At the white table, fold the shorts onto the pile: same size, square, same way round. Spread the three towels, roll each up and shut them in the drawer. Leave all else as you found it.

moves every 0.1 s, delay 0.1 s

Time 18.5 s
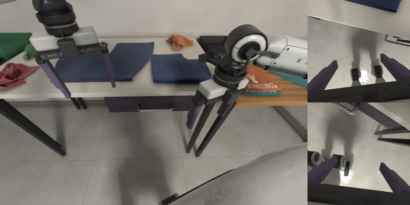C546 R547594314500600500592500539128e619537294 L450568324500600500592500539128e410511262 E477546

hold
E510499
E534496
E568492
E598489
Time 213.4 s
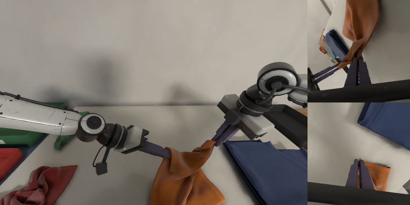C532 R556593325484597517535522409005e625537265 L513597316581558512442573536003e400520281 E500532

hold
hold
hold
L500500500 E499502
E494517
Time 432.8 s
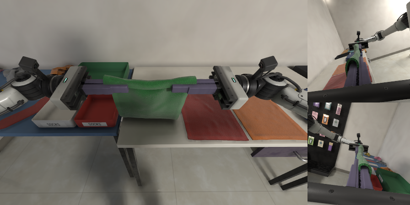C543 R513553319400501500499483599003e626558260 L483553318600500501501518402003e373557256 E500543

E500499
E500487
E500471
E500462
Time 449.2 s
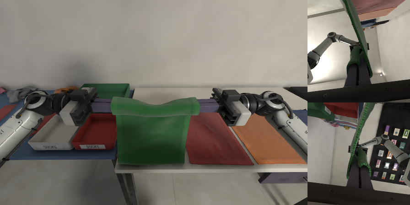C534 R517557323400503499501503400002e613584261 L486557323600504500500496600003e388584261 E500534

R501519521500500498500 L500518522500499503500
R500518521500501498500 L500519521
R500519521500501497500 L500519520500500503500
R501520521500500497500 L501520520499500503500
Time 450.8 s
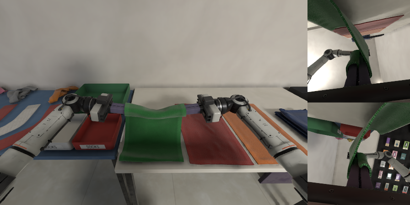C534 R517582349401513499502504400002e598583276 L486582349599515501500496600003e404583276 E500534

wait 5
B501500500
B509500500
B523500500
B534500500
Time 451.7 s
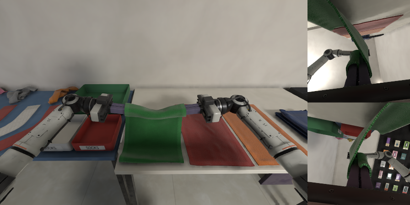C534 R517582349401513499502504400002e598583276 L486581349599514501500496600003e404583275 E500534

L499502502499501500500 B537500500
B528500500
L500499499 B512500500
hold
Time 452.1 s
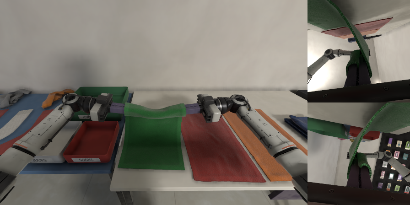C535 R517582348401513498502503400002e597583276 L486582348599514500501497600003e404582275 E500534

hold
R501500500
hold
hold
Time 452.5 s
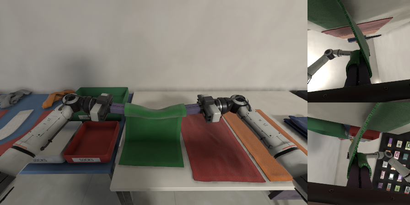C534 R517582349401513499502504400002e598583276 L486582349599515500500497600003e404583276 E500534

hold
hold
hold
hold
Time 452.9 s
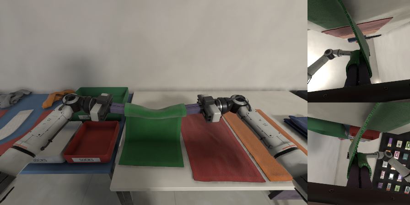C534 R517582349401513499502504400002e598583276 L486582349599514500500497600003e404583276 E500534

hold
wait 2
R500500499 L500500499
R500500498 L500500498 B502500500
R500500496 L500500496 B504500500
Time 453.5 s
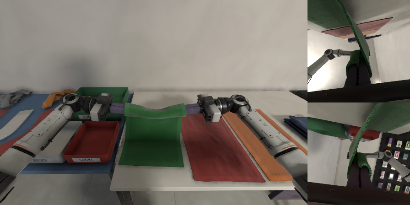C534 R517582349401513499502504400002e598583276 L486582348599515500500497600003e404583276 E500534

R500500494 L500500494 B506500500
R501500492 L500500492 B508500500
R501500490 L500500490 B509500500
R500501489 L500501489 B511500500
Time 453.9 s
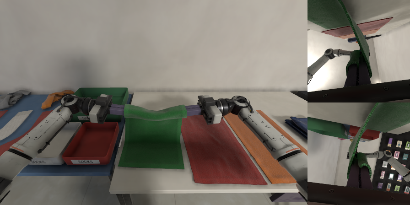C534 R517582346401513499502504400002e600585274 L486582346599515500500496600003e401584273 E500534

R500500488 L499500488 B512500500
R500500487 L499499487 B514500500
R500500485 L500500485 B514500500
R500500484 L500500484 B515500500
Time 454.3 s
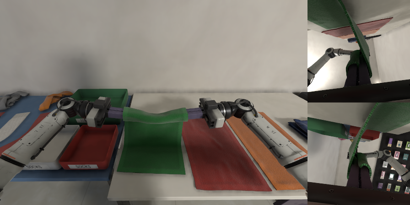C534 R517582340401513499502504400002e604587269 L486582340599515500500496600003e398586269 E500534

R501500484 L500500484 B516500500
R500500484 L500500484 B516500500
R500500484 L500500484 B516500500
R500499484 L500500483 B516500500
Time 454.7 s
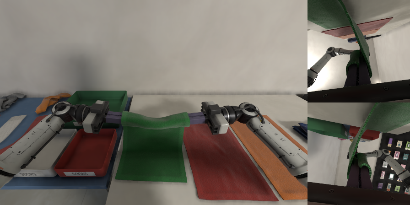C534 R517582334401513499502504400002e607588264 L486582334599515501500497600003e395587264 E500534

R501500485 L500500484 B515500500
R500501485 L500500485 B515500500
R500500486 L499500486 B514500500
R500500487 L499500488 B513500500
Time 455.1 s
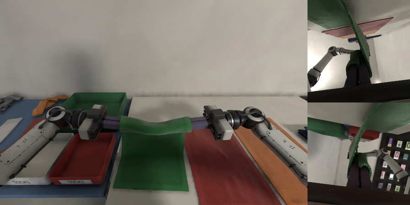C534 R517582327401513499502504400002e611589259 L486582327599515500500497600003e391588259 E500534

R500500489 L500500489 B511500500
R500499490 L500499490 B509500500
R500500492 L500500492 B508500500
R500500493 L500500493 B507500500
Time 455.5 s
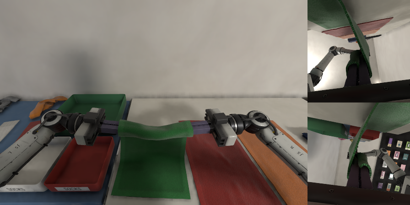C534 R517582322401513499502504400002e613589255 L486582322599515500500497600003e388588255 E500534

R501500496 L500500496 B505500500
R501500498 L500500497
R500500499
hold
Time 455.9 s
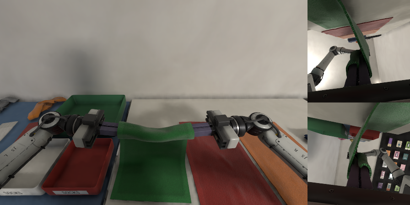C534 R517582320401513499502504400002e614589254 L487582320599514500500497600003e388588254 E500534

hold
hold
hold
R500504504499500499500 L500505504499500502500
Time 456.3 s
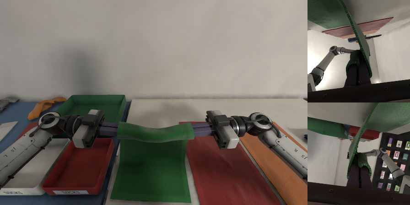C534 R517582320401513499502504400002e614589254 L486582320599515500500497600003e387588254 E500534

R500509509499500498500 L499510509499500504500
R500514514499500498500 L499514514499500505500
R499517516499501497500 L498517517499499506500
R499519517499501496500 L498519517499499507500
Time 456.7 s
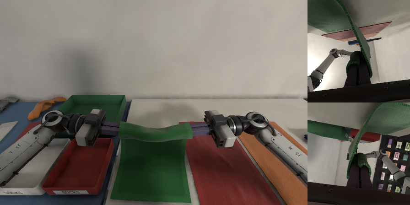C534 R517586324401515498502503400002e612589256 L486585323598519500501497600003e389588257 E500534

R500519517499501496500 L497519517499499507500
R500519517498501497500 L497520517498499507500
R500519517498501497500 L498520517498499507500
R501520517499501496500 L497519516499500507500
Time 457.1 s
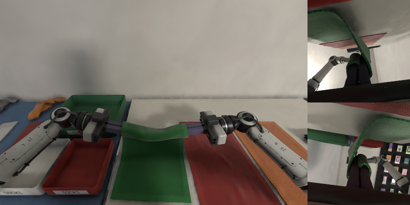C534 R516594331402520499501501400002e608590261 L486594331596528500500499600003e392587262 E500534

R501520516500500496500 L497520516500500507500
R501520516500500496500 L497521516500499508500
R501520517500501496500 L496520516500499508500
R501521516499501496500 L496520516500500508500
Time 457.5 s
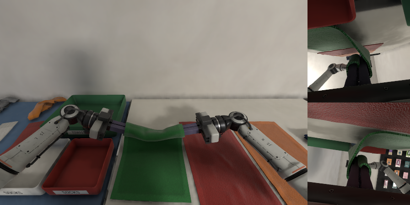C534 R516602338403524499501500400002e603590267 L485602337593538500500500600003e396585268 E500534

R502521515500501496500 L496521516500500508500
R502521516500500496500 L496521516500499507500
R502521515500500496500 L496521515500499506500
R502517512 L495517512500499506500
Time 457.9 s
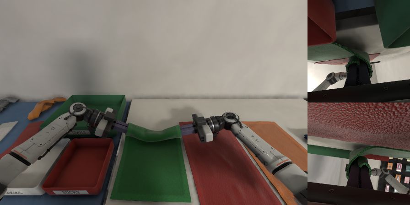C534 R515612345404529498502500400002e595589273 L485612345588547500500500600003e402583274 E500534

R503513509500501498500 L496512508
R503507505 L497507505500500503500
hold
R504501501
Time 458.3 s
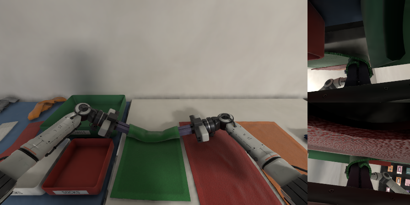C534 R515617348405530499501500400002e592589275 L484617348586551500500500600003e404583276 E500534

hold
E500502
E500516
E500535
E500548
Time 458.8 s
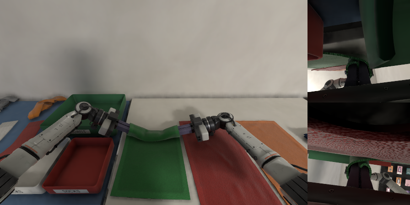C535 R515616348405530499501500400002e592588275 L484616348586551500500500600003e404582276 E500535

E500541
hold
hold
hold
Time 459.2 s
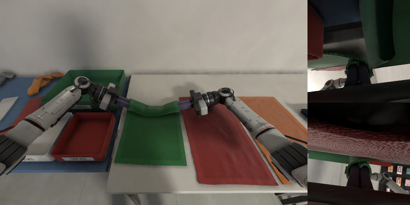C545 R515612350405530499501500400002e592584276 L485612349586551500500500600003e404578278 E500545

hold
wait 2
R500500500500500500500 L500500500500500500500
hold
hold
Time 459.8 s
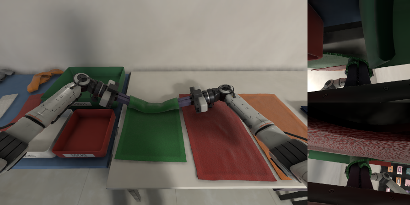C546 R515612350405530499501500400002e592584277 L485612350586551500500500600003e405578278 E500546

hold
hold
R500500500 L500500500
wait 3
R501500500500500500510 L500500500500500500510
R501500500500500500506 L500500500500500500506
hold
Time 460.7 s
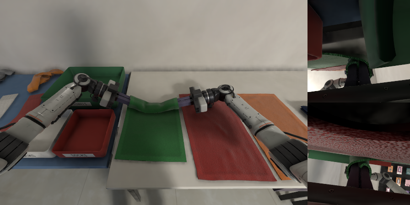C546 R515612350405530499501501400002e592584277 L485612350586551500500499600003e404578278 E500546

L499500500
hold
hold
hold
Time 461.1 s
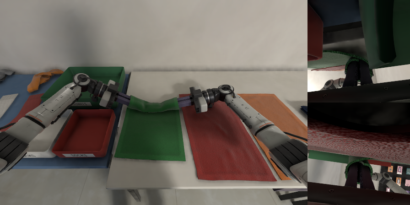C546 R515612350405530499501500400007e592584276 L485612350586551500500500600007e404578278 E500546

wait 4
L500500499
hold
L500500500
hold
hold
R504500500 L496498500
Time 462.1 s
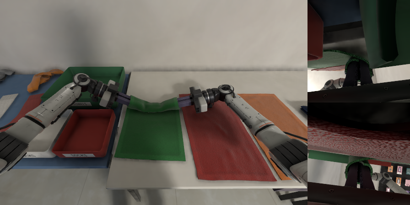C546 R515612350405530499501500400007e592584277 L485612349586551500500500600007e404578278 E500546

R510499500500500499500 L491497500
R514498500 L487496500500499501500
R513497500 L487495500
R514497501 L487494500500500500500
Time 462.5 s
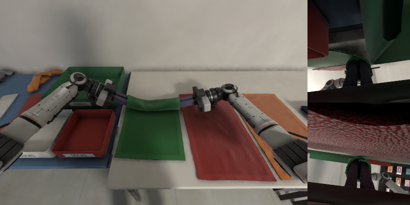C546 R519611350405531500501501400007e595583276 L480610349585552501499500600007e402577277 E500546

R515497501 L487494500
R515497500 L485494500
R515496499 L485493500
R517496500 L484492500
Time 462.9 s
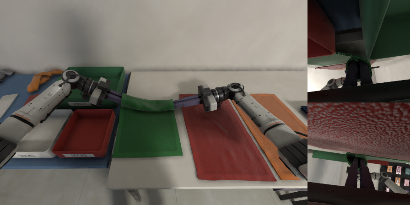C546 R525610350405531499501501400007e596582276 L475608349586552500500500600007e400576276 E500546

R518496500 L484493500
R518496500 L483493500
R518496500 L483492500
R513497500 L488494500
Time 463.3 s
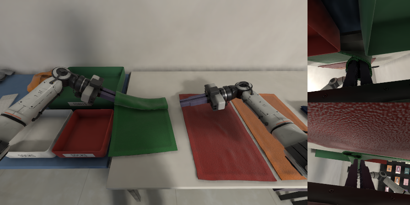C546 R534608350405531500501501400007e600579275 L467604349586552500500500600007e396573275 E500546

L495498500
hold
hold
hold
hold
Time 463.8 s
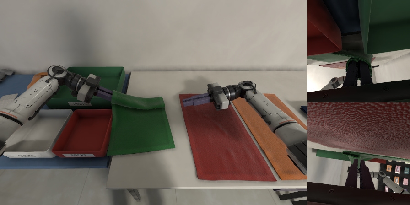C546 R535608350405531500501501400007e600579276 L466604349586552500500500600007e396573275 E500546

R494497501
R487494502
R481493504
R478493505
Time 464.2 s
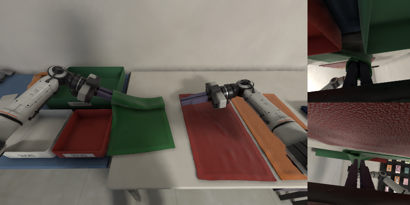C546 R532606351405531499501500400007e599579276 L466604349586552500500500600007e396573275 E500546

R476493504
R476494504
R475497504
R474499504
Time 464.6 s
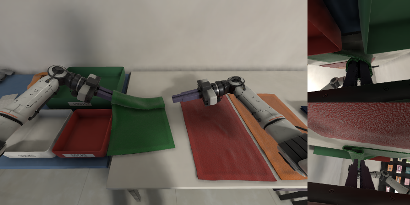C546 R521603352405531499501501400007e596579278 L466604349586552500500500600007e396573275 E500546

R472502503
R472503503
R474505503
R479507503
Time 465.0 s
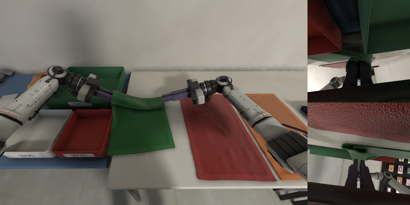C546 R509604354405531499501500400007e590580281 L466604349586552500500500600007e396573275 E500546

R486512502
R492516500
R497518499
R499515500
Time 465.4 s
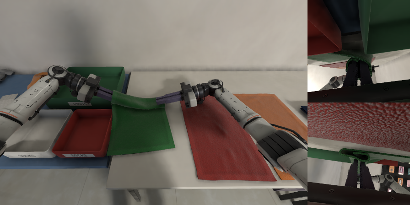C546 R504610354405531499501500400007e585582282 L466604349586552500500500600007e396573275 E500546

R500509500
hold
hold
R503503500499501499500 L499500500
R507504499
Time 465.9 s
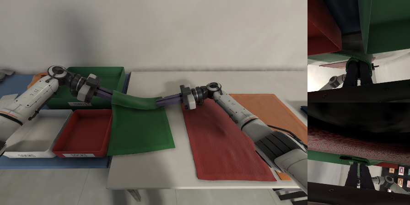C546 R504613354405531500501501400007e584583282 L466604349586552500500500600007e396573275 E500546

R513504498 L498500500
R517503498
R519503497 L498500501
R519503497 L498499500
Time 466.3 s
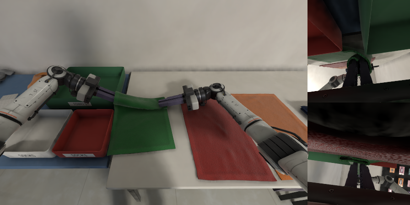C546 R509613354405530500500500400007e588583280 L465604349586552500500500600007e396573275 E500546

R520503497 L498499500
R520503497
R519503496 L499500500
R518503497 L498500500
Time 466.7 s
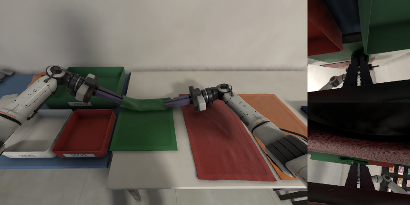C546 R515613353405530500500500400007e590583279 L464604349586552500500500600007e395573275 E500546

R516503497
R514503497 L499500501
R509503498
hold
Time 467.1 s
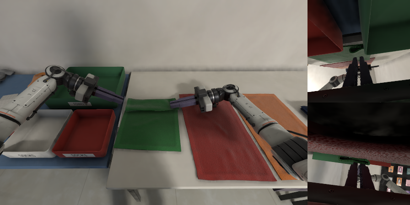C546 R521613352405530500500500400007e594582277 L464603349586552500500500600007e395572275 E500546

L500500500
R502503500
R502502500499500498500 L500500500499500500500
R503498498496501496500 L503500499496498502500
R503493497492503494505 L507499499493495505505
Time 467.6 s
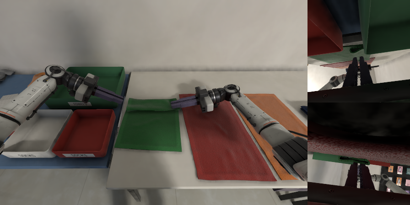C546 R522613351405531500500500400007e594582277 L464603349586552500500500600007e395572275 E500546

R504487496489505492500 L509497498490492507500
R503482495486507491504 L510497498488490508504
R503482495485507491500 L510498497487490509500
R502485495485507491500 L510497498487490509500
